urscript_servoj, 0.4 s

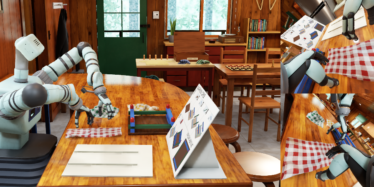R joints 107 77 -87 142 93 -55 66, 378 -88 1068, -5 5 -100, 68 74 0, 56, tips 13 5 104, 17 73 105, 4 73 105. L joints 127 60 -112 122 91 -38 67, 465 44 1068, -4 -5 -100, -76 65 0, 56, tips 13 -5 104, 18 -73 106, 4 -73 105. Torso joints 263. Base. Camera 695 -1695 1626, -3 97 -24, 100 3 0
servoj([1.8697, 1.3432, -1.5111, 2.4753, 1.6164, -0.9532, 1.1522]) # right
rq_move(79) # right
set_thumb([0.013, 0.005, 0.104]) # right
set_index([0.017, 0.073, 0.105]) # right
set_middle([0.004, 0.073, 0.105]) # right
servoj([2.2227, 1.0451, -1.9472, 2.1331, 1.5853, -0.6627, 1.1737]) # left
rq_move(78) # left
set_thumb([0.013, -0.005, 0.104]) # left
set_index([0.018, -0.073, 0.106]) # left
set_middle([0.004, -0.073, 0.105]) # left
set_torso([0.263])
set_base([0.000, 0.000, 0.0000])

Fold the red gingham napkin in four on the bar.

servoj([1.8796, 1.2763, -1.5316, 2.4600, 1.5063, -1.0358, 1.4281]) # right
rq_move(78) # right
servoj([2.2831, 0.9839, -1.9752, 2.2177, 1.4190, -0.7710, 1.6360]) # left
rq_move(77) # left
set_base([0.000, 0.000, -0.0002])
